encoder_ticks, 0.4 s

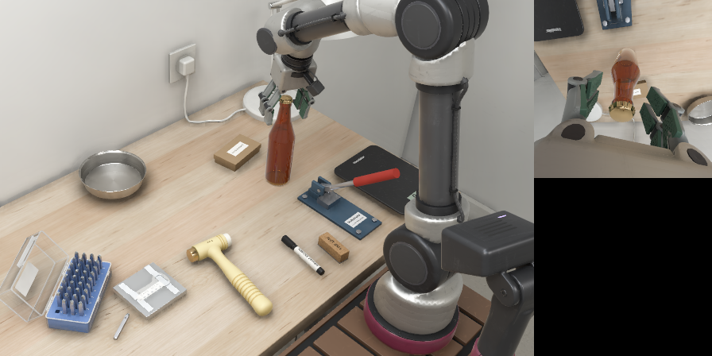R joints 4 7 117 -6 45 22, 731 -203 193, 19 -8 -98, 39 92 0, 73. Camera -124 851 1086, 50 -60 -63, -72 -69 8
2099,2126,3379,1984,2559,2302,73

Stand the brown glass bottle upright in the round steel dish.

2099,2133,3382,1984,2550,2303,24
